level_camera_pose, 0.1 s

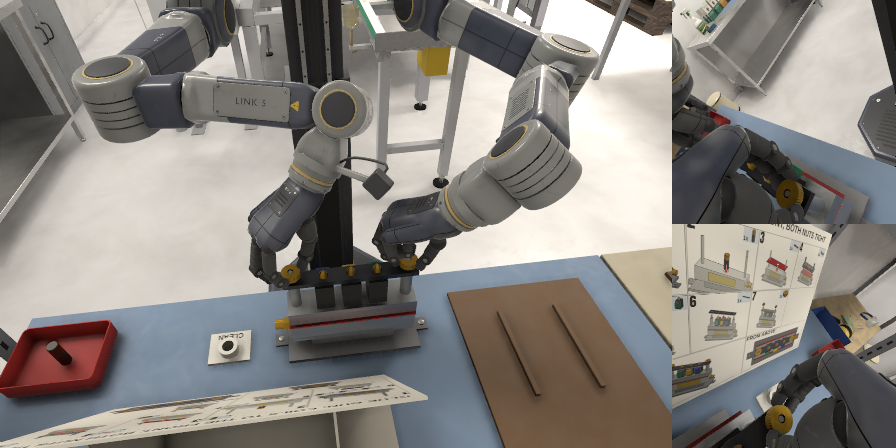R -85 452 380, 0 100 0, -81 0 -58, 20, tips 13 29 124, 23 63 124, 6 64 125, -10 42 56, -22 41 51. L 86 453 399, -1 100 0, 89 1 -45, 19, tips 15 -29 124, 24 -64 126, 6 -64 125, -10 -43 56, -22 -42 51. Base. Camera 1483, -3 69 72, 100 4 0
R479613345500600500419500442020t500500500i500500500m500500500r500500500l500500500 L521613350499600500589501455019t500500500i500500500m500500500r500500500l500500500 B500500500

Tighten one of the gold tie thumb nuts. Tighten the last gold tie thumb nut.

R479613345500600500422500438023t501498500i500503500m500502500r500499500 L521613350500600500592500460022t500502500i500497500m500498500
